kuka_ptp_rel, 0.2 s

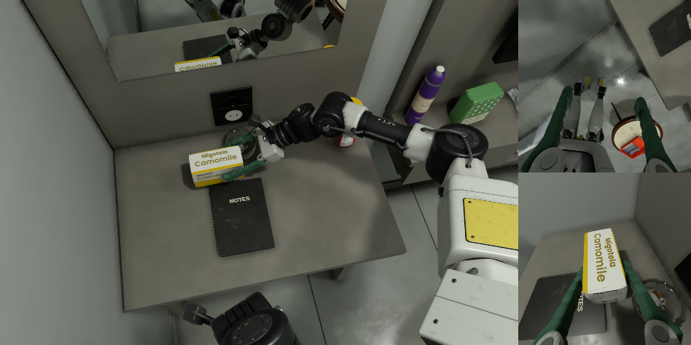R joints 82 67 -59 79 -35 22 57, 711 -458 95, 60 58 -55, 70 -72 0, 65. L joints 159 -9 -90 100 -75 35 -156, 378 -93 312, -1 0 -100, 0 -100 0, 124. Torso joints 376. Camera 333 -45 1120, 25 -38 -89, -84 -55 0

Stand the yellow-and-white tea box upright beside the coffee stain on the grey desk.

R: PTP_REL {A1 -5.82, A2 6.42, A3 1.68, A4 4.69, A5 4.00, A6 2.72, A7 1.15}
R: GRIP(59.9)
